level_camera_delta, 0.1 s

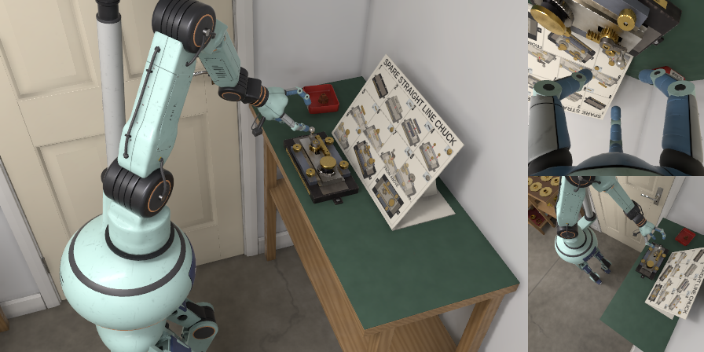R 95 1065 1336, 72 64 26, -27 -9 96, 75, tips 0 -46 147, 39 23 147, -39 23 147. Base. Camera 1215, 0 70 72, 100 1 0

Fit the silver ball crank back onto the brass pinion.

R477467491500500500504t500499500i502501500m498501500 B500500500
